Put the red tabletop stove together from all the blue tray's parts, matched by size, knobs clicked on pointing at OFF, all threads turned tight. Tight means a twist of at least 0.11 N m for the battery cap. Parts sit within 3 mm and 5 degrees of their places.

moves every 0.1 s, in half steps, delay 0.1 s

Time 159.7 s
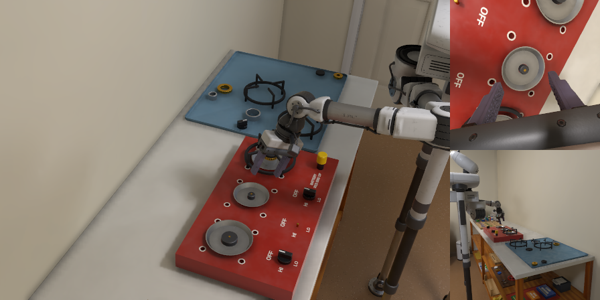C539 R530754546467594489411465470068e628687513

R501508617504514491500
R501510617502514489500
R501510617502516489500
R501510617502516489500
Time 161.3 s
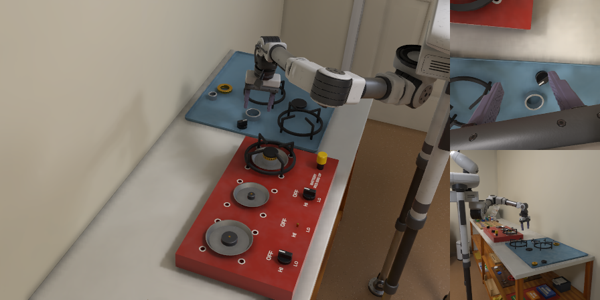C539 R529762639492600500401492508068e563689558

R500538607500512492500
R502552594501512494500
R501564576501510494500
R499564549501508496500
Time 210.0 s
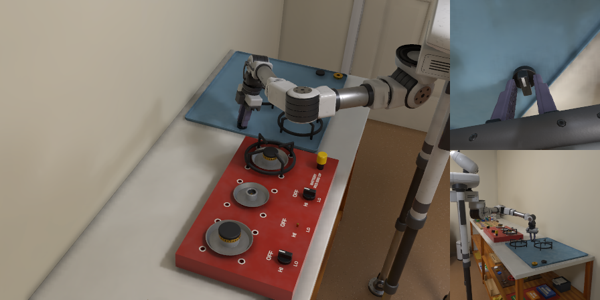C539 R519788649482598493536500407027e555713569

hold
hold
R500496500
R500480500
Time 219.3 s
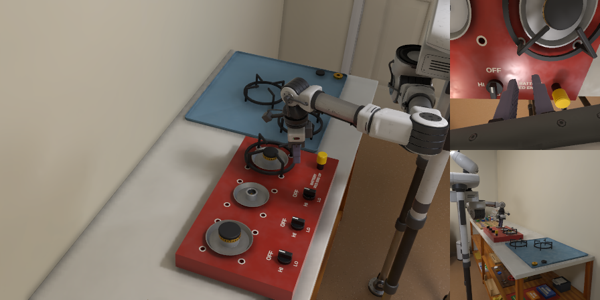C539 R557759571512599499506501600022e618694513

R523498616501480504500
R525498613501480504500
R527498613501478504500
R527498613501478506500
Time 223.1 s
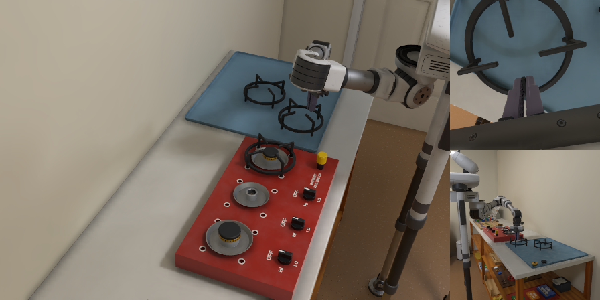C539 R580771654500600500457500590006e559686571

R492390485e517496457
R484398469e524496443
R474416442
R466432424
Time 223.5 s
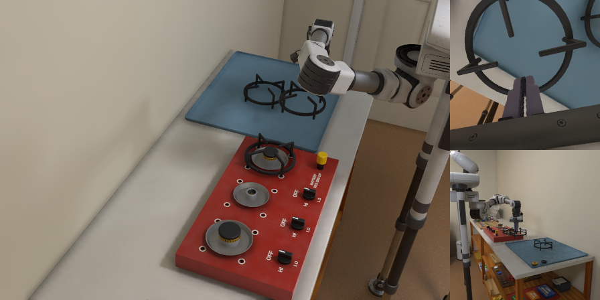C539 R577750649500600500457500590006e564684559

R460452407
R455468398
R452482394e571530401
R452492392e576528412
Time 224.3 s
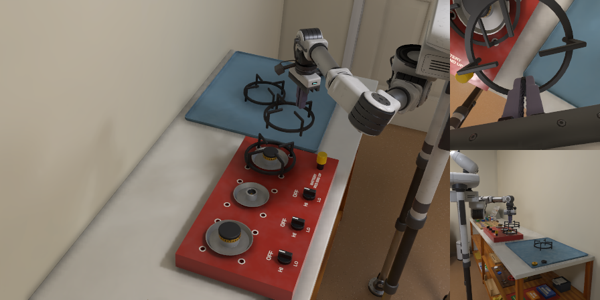C539 R560744607501600500458500591006e594692524

R450504393
R452504392
R452504392
R450504393499502502500
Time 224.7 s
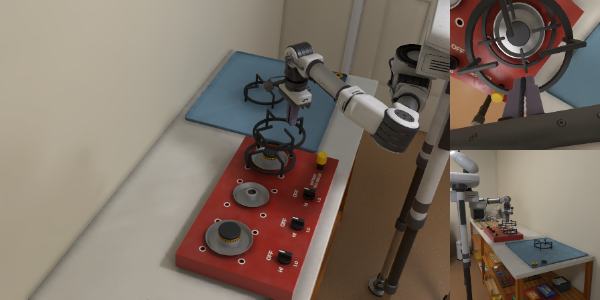C539 R550745585501600500458500591006e607697516

R450504393
R450504393
R450502393e526522488
R450502393e517520492
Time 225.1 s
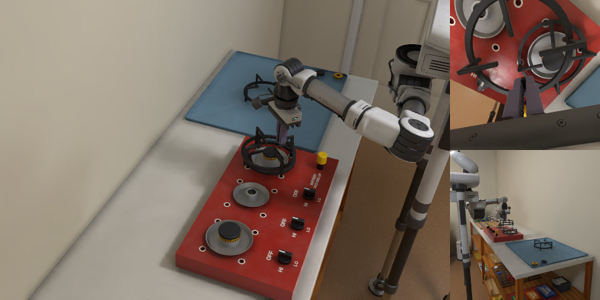C539 R541746563500600500459500591006e614701513

R450504393e509512496
R450504391
R450504393500502502500
R450504393
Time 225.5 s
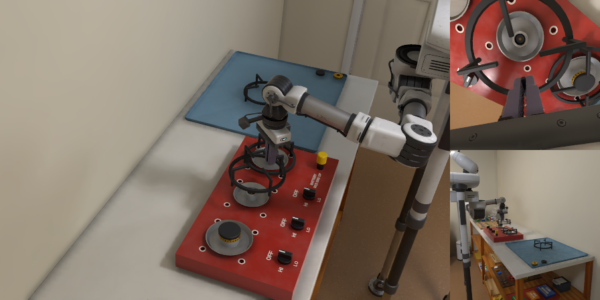C539 R531748541500600501459500591006e615703512

R450508395
R450510395
R449518395
R449524399
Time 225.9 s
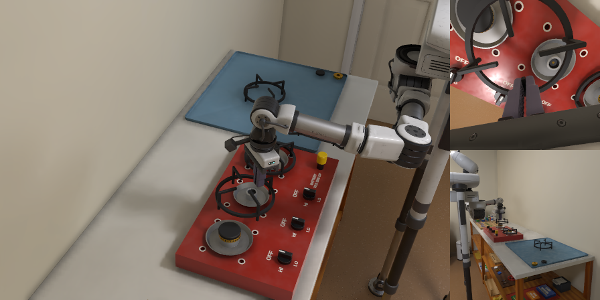C539 R522751519501600501460499592006e611705513

R454536410
R462544425
R474546451
R484540477
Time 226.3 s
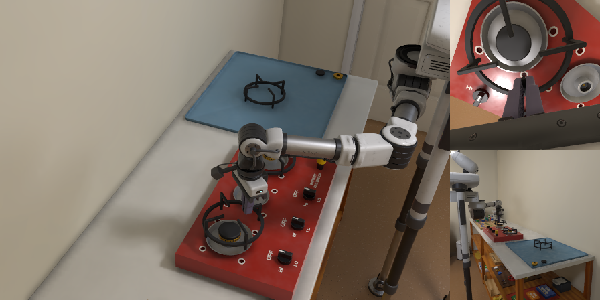C539 R516759503501600501460499591006e604708515

R491522496
hold
hold
hold
hold
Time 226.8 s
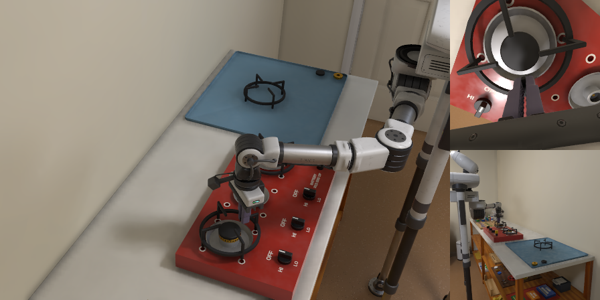C539 R515763503500600500460500592006e604710516

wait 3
R498500500
R498504500
R500506502499500502500
R500508502
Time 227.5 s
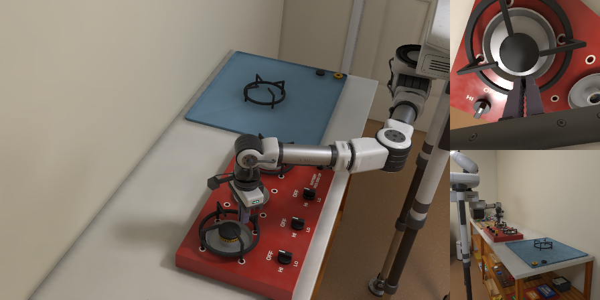C539 R514764503500600500460500592006e604710516

R502508500
R500508500
R500508500
R500506500
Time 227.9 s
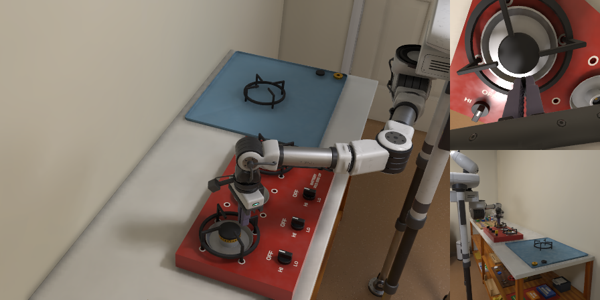C539 R515766503500600500460500591006e604711516

R500506500
R500506500
R500506500
hold
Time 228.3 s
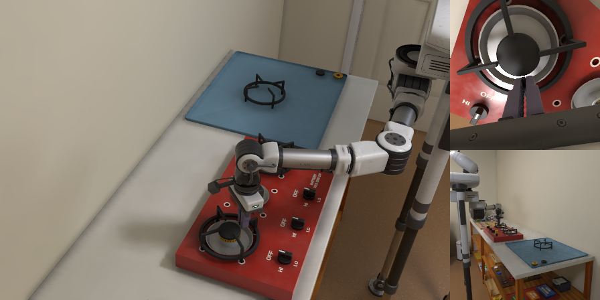C539 R515767503500600500460500592006e604712516

hold
R500498500
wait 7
R500500500500500500510
hold
hold
hold
hold
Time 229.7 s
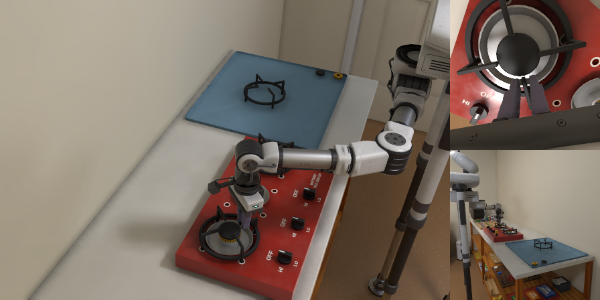C539 R515767503500600500460500592016e604712516

hold
R500496500
R500480500
R501458506500500500529
R507438519
R515432536500498500500
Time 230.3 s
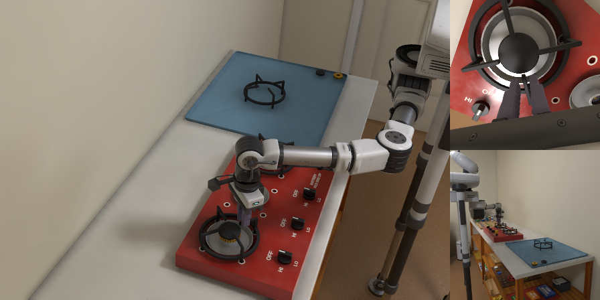C539 R515762504500600500460500591016e604708515

R523438562
R532452585500496498500
R541470603
R545486611
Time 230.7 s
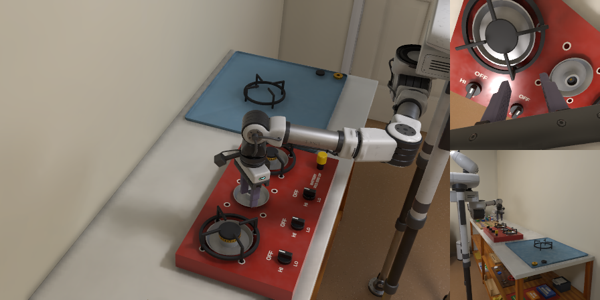C539 R519750517500600499458501591045e610703514

R545500613500498500500
R543506613500496500500
R544512615502496500500
R544516615502496500500e500514498
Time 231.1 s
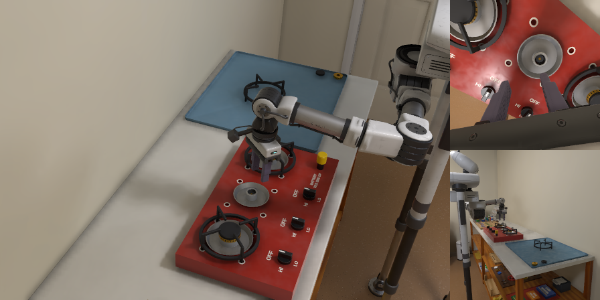C539 R528750540499600499456501590045e613702513

R544518615502496500500e488512503
R546518615
R546516615502496500500
R545516613
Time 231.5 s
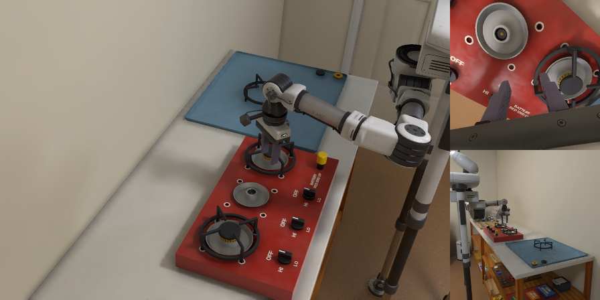C539 R537753563499600499454501589045e611703513

R547516612501496498500
R547516612
R547516610500496500500e444502525
R547516610
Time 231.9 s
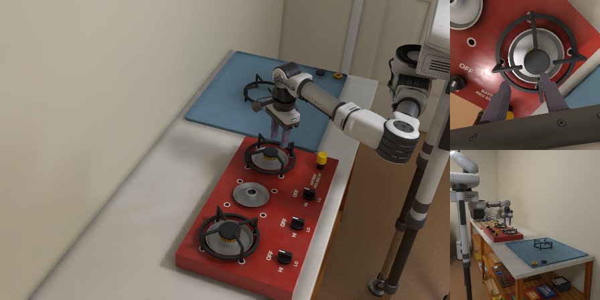C539 R546756585500600499452501588045e602703517

R547516610502496500500
R547516610502496500500
R548516610
R551516611500496500500
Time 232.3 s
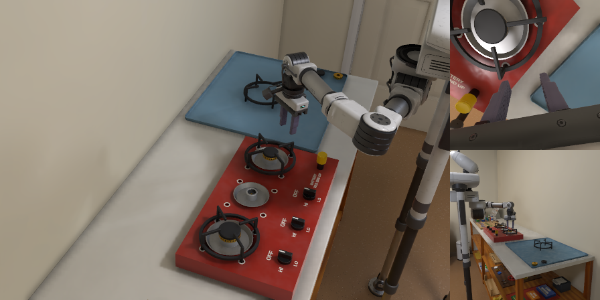C539 R555760607500600499450500586045e587701526

R550514609
R550514609502496500500e416496588
R550514609502496500500e418502595
R552516609502496500500e421504603
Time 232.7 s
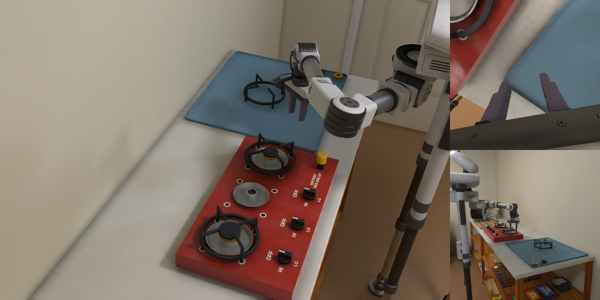C539 R565763630500600499447501585045e570700543

R552516609502496500500e428500614
R552516609502496500500e436500620
R552514609500496500500e442504629
R552514609500496500500e453502630
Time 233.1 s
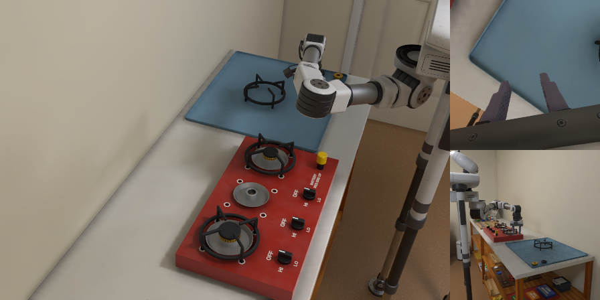C539 R575766652500600500445500584045e556700567

R554516606e464506634
R556516606502496500500
R556514608
R556514608502496500500
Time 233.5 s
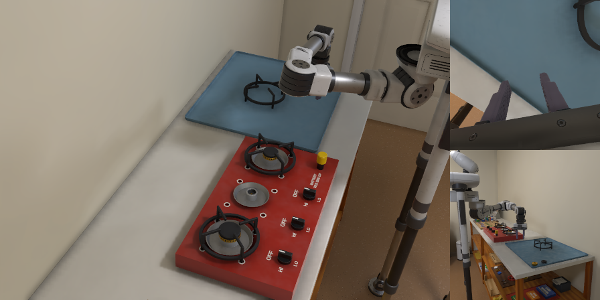C539 R586769673500600499443501582045e550701595

R556514608
R556516606500496500500
R558516606
R558514606502496500500
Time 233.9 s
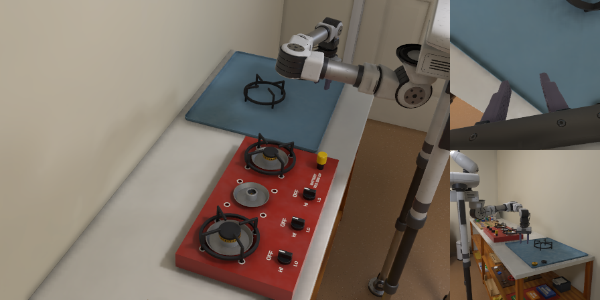C539 R597772695500600499441501581045e553703621

R558514606
R558516606502496500500e547524610
R558518606
R558520606
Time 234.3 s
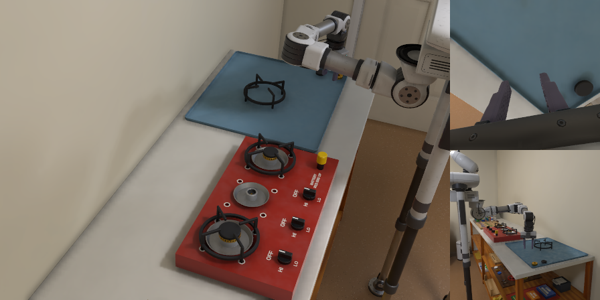C539 R608775716500600499439501579045e562707644

R554520600502498501500
R550524589
R536524567502498500500
R523522544
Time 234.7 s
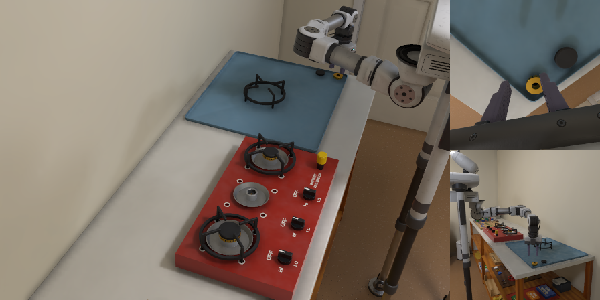C539 R619780736500600499438500579045e574710660

R509512520
R501504506
hold
hold
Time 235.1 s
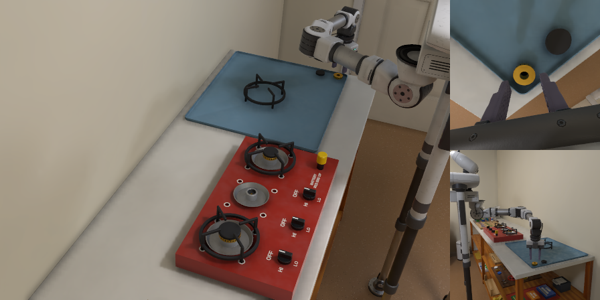C539 R621782740500600500438500578045e576711662

R500504498
R500522498
R501540498
R502546500
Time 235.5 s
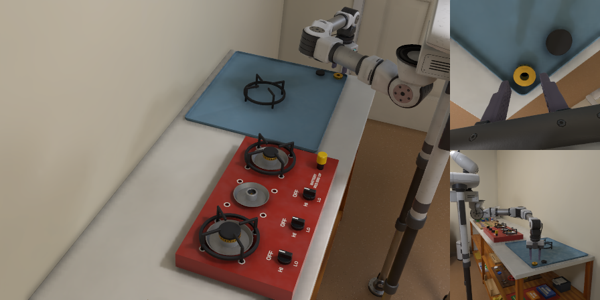C539 R621785739500600500438500578045e576713662

R502536500
R500520500
hold
hold
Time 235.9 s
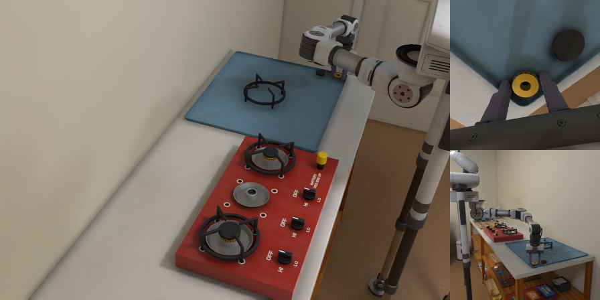C539 R621791739500600500438500579045e576716663

R500498500500500500488
hold
hold
hold
hold
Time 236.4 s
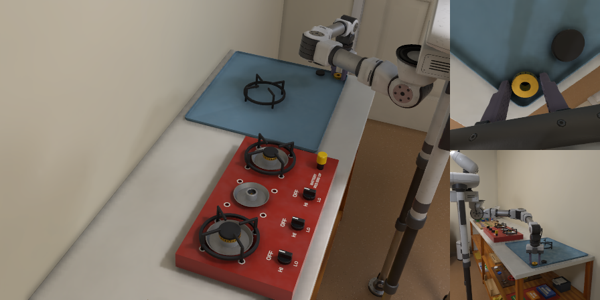C539 R621791739500600500438500579037e576716663

hold
R500498500
R500482498
R497462495
R489448478
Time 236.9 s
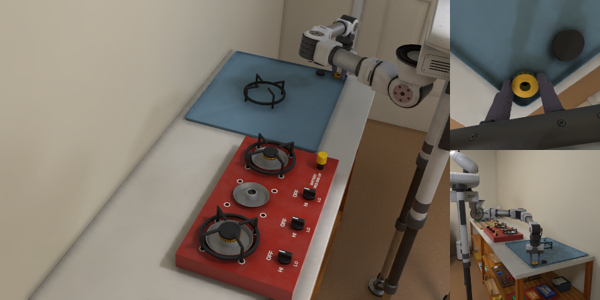C539 R621789739500600500438500579037e576714662

R477444456
R463448431
R455456412
R450468401
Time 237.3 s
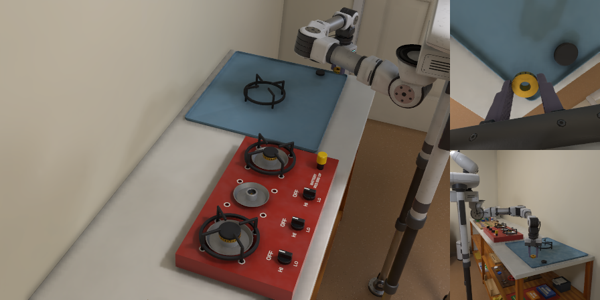C539 R616778729500600500438500578037e567707651

R447474397e442486403
R447480395
R447482395
R447486397
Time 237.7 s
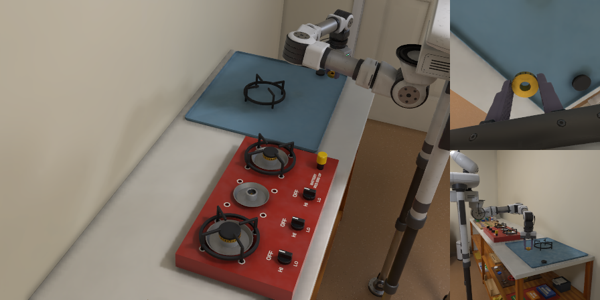C539 R606773708500600501438500578037e556704630

R445486396
R447486395498500500500
R447486395
R447486397
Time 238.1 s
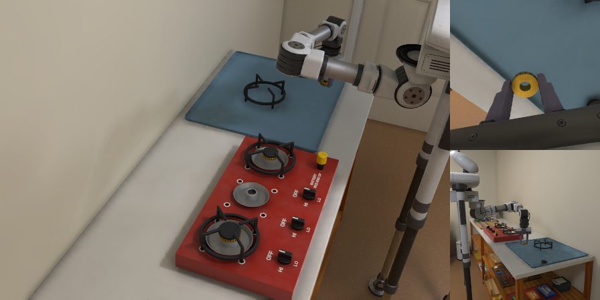C539 R595770688500600500438500578037e551701606

R447488397
R447488397e510496368
R447486397e520498366
R447486395e530500367
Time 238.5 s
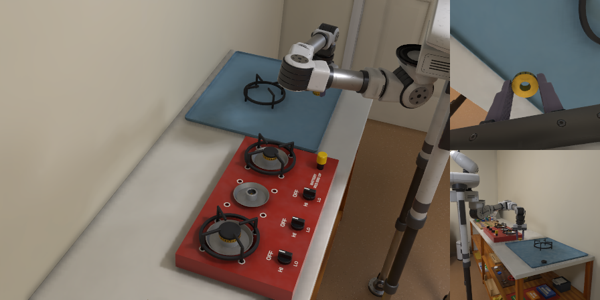C539 R585768667500600500438500578037e553700580

R447486395e541498369
R449486397e550500373
R447486397e560500379
R447486397e568500385
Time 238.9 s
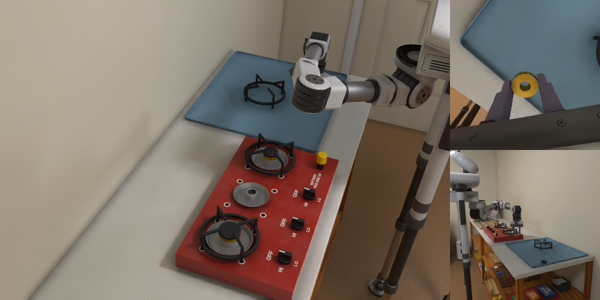C539 R574765646500600500438500579037e563700554

R447488397e574502394
R447486397e578504404
R447486397e580506413
R447486397e581504423
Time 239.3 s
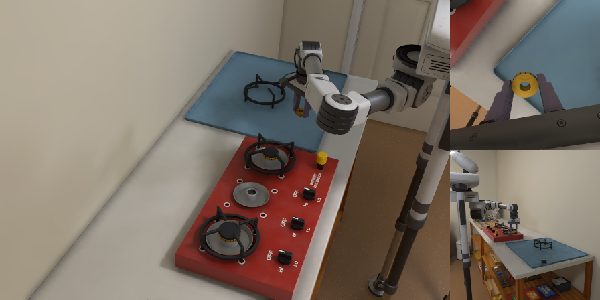C539 R564762625500600500438500579037e578701534

R447486397e579508432
R447486397
R447486397
R447486397
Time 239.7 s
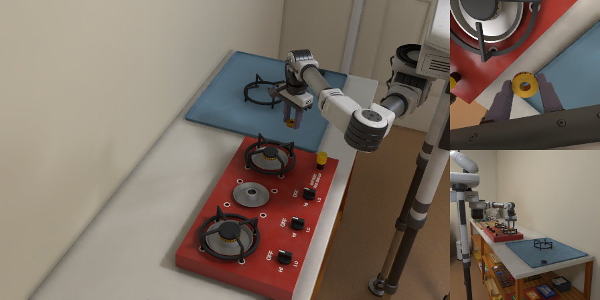C539 R554759604500600500438500578037e594702521

R447484397
R447486397
R447486397
R445488398
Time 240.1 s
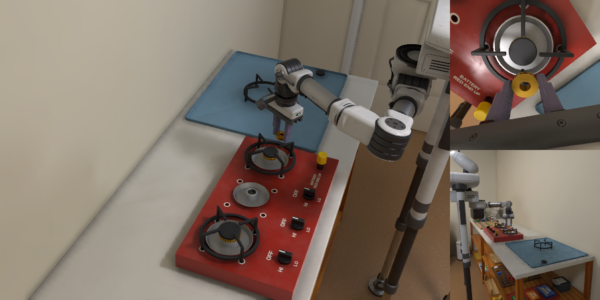C539 R543756583500600500438500578037e604702516

R445488398e528506487
R447494397e519510492
R447500397
R448512399
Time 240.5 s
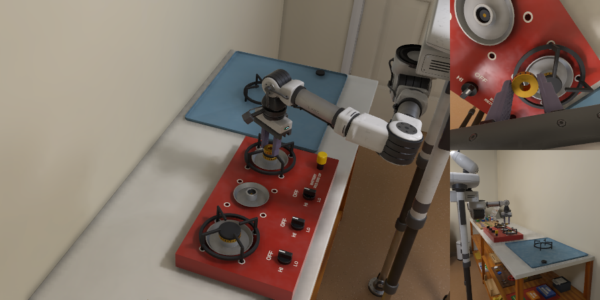C539 R533755562500600500438500579037e609704514

R448526403
R458542419
R468554442
R482554467
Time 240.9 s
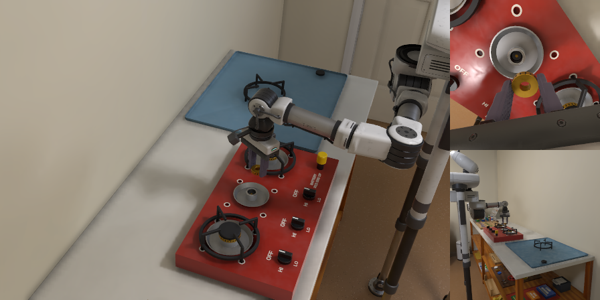C539 R524761544500600500438500578037e608708514

R490544486
R497524497
R500510500
hold
